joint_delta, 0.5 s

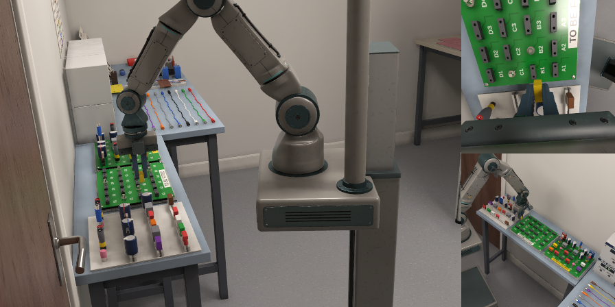R joints 0 30 -2 116 1 34 70, 511 -10 95, 0 0 -100, -95 -31 0, 12. Torso joints 575. Base. Camera 104 1454 725, 9 -93 -36, -100 -7 -6

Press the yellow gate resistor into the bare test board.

R514537501481502478484488 B500500500
